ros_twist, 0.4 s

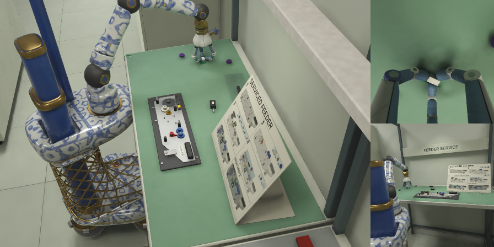R 574 -62 3, 0 -1 -100, -40 -92 0, 18, tips 0 -17 132, 15 9 132, -15 8 133. Base. Camera -354 -1441 1093, 37 64 -67, 83 -55 -7

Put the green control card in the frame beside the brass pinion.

twist: {linear: {x: 0.000, y: 0.000, z: 0.000}, angular: {x: 0.00, y: 0.00, z: 0.00}}
gripper: {position: 0.000}
thumb: {thumb_x: 0.000, thumb_y: 0.003, thumb_z: -0.003}
index: {index_x: -0.007, index_y: -0.004, index_z: -0.005}
middle: {middle_x: 0.009, middle_y: -0.004, middle_z: -0.004}
cmd_vel: {linear: {x: 0.000, y: 0.000}, angular: {z: 0.000}}
